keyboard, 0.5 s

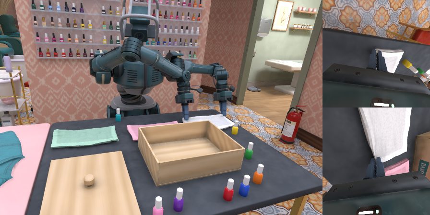R 149 429 989, 12 94 -33, 31 -35 -88, 4. L 364 429 1068, 12 94 -32, 32 -34 -89, 4. Base. Camera 457, 2 36 93, 100 -6 0

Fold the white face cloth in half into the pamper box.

R> d5 r23 s13 i1 x3 L> d5 r22 s13 i1 x3
